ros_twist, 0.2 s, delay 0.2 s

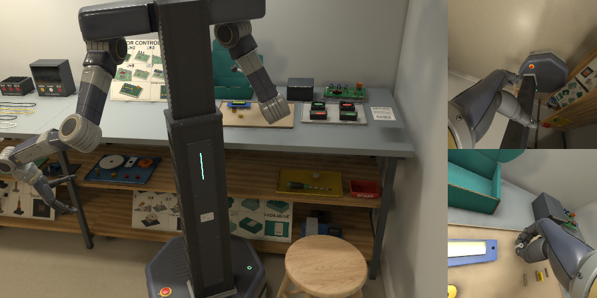R 302 -408 828, 0 0 -100, 53 -85 0, 3, tips 16 37 124, 24 56 126, 6 54 126, -10 41 65, -21 39 58. L 25 426 748, 26 -89 -38, 48 -23 85, 96, tips 15 12 123, 21 -106 124, 4 -106 125, -13 -107 122, -28 -104 102. Base. Camera -1228 220 1545, 83 -24 -50, -30 -95 -6

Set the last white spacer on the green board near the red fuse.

right_twist: {linear: {x: 0.001, y: -0.004, z: 0.036}, angular: {x: 0.00, y: 0.00, z: 0.00}}
right_gripper: {position: 0.000}
right_thumb: {thumb_x: -0.002, thumb_y: -0.008, thumb_z: 0.003}
right_index: {index_x: 0.000, index_y: 0.000, index_z: 0.000}
right_middle: {middle_x: -0.004, middle_y: -0.005, middle_z: -0.002}
right_ring: {ring_x: 0.000, ring_y: 0.000, ring_z: -0.005}
right_little: {little_x: 0.000, little_y: 0.000, little_z: 0.000}
left_twist: {linear: {x: 0.000, y: 0.000, z: 0.000}, angular: {x: 0.00, y: 0.00, z: 0.00}}
left_gripper: {position: 0.096}
left_thumb: {thumb_x: 0.000, thumb_y: 0.000, thumb_z: 0.000}
left_index: {index_x: 0.000, index_y: 0.000, index_z: 0.000}
left_middle: {middle_x: 0.000, middle_y: 0.000, middle_z: 0.000}
left_ring: {ring_x: 0.000, ring_y: 0.000, ring_z: 0.000}
left_little: {little_x: 0.000, little_y: 0.000, little_z: 0.000}
cmd_vel: {linear: {x: 0.000, y: 0.000}, angular: {z: 0.00}}
